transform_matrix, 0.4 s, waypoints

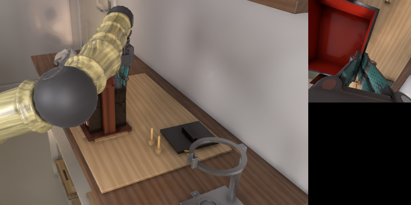R 674 25 1022, -2 0 -100, 97 23 -2, 5. Base. Camera 524 -967 1517, 23 84 -49, 97 -25 4
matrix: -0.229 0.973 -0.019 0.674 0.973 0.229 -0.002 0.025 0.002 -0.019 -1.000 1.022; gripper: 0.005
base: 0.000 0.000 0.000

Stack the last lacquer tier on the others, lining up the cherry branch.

matrix: -0.229 0.973 -0.022 0.673 0.973 0.229 -0.002 0.026 0.003 -0.022 -1.000 1.019; gripper: 0.000
